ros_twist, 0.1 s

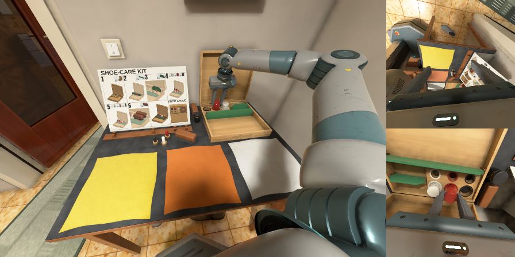R 677 -458 71, 25 -8 -97, 30 95 0, 39. L 566 336 282, 1 -50 -87, 100 1 0, 128. Head -26 41. Camera 130 -37 460, 67 -33 -66, -43 -90 0

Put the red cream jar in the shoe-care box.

right_twist: {linear: {x: 0.000, y: 0.001, z: -0.011}, angular: {x: 0.00, y: 0.00, z: 0.00}}
right_gripper: {position: 0.025}
left_twist: {linear: {x: 0.000, y: 0.000, z: 0.000}, angular: {x: 0.00, y: 0.00, z: 0.00}}
left_gripper: {position: 0.128}
head: {pan: 0.00, tilt: 0.00}
